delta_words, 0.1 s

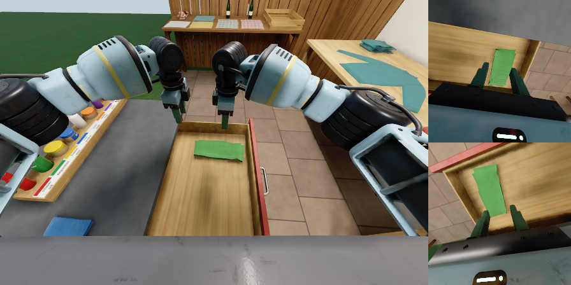R 41 366 386, 1 100 0, -14 0 -99, 45. L -126 362 413, 1 100 1, 14 -1 99, 46. Base. Head 0 52. Camera 1296, 0 79 61, 100 0 0

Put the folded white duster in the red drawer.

R left 1 tipaway 0 L left 1 B497503533
